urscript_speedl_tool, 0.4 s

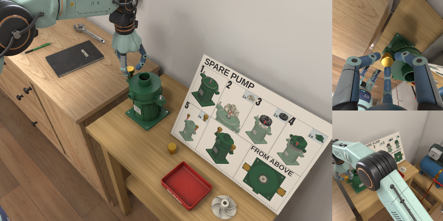R -133 668 779, -1 100 -1, 74 0 -67, 37, tips 0 -27 147, 23 13 146, -23 13 147. Camera 1625, -1 75 66, 100 2 0

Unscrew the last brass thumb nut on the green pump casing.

speedl(in_tool([0.000, 0.000, 0.003, 0.01, -0.01, 1.81]), a=5)
rq_move(204)
set_thumb([0.000, 0.010, -0.001])
set_index([-0.010, -0.005, 0.000])
set_middle([0.008, -0.005, 0.000])
